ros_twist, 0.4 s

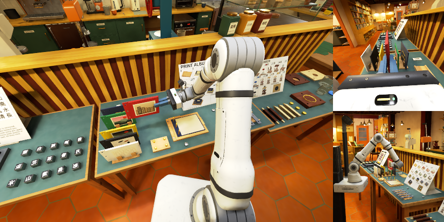R 451 287 186, -42 90 -14, 90 43 1, 6. Base. Head 9 49. Camera 1 162 667, 65 10 -75, 16 -99 0

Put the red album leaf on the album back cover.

twist: {linear: {x: 0.066, y: -0.190, z: 0.027}, angular: {x: -0.30, y: 0.64, z: -0.02}}
gripper: {position: 0.000}
cmd_vel: {linear: {x: 0.000, y: 0.000}, angular: {z: 0.000}}
head: {pan: 0.00, tilt: 0.00}
